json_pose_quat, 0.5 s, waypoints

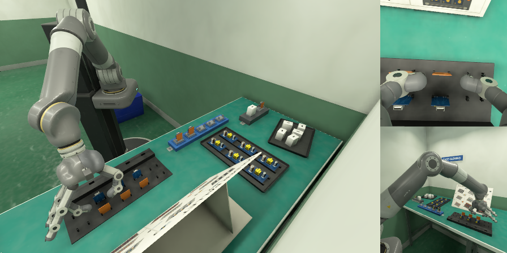R 256 -710 61, 23 -29 -93, -74 -67 3, 46, tips 0 -36 158, 30 125 157, 0 34 160, -30 125 157. Base. Camera 530 -987 564, 0 80 -61, 100 0 0
{"arm": {"position": [0.256, -0.710, 0.061], "rotation": [0.089, 0.899, -0.394, 0.169], "gripper": 0.046, "thumb": [0.000, -0.036, 0.158], "index": [0.030, 0.125, 0.157], "middle": [0.000, 0.034, 0.160], "ring": [-0.030, 0.125, 0.157]}, "base": [0.000, 0.000, 0.000]}

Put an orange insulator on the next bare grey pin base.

{"arm": {"position": [0.257, -0.710, 0.053], "rotation": [0.092, 0.898, -0.394, 0.170], "gripper": 0.043, "thumb": [0.000, -0.034, 0.158], "middle": [0.000, 0.030, 0.160]}}
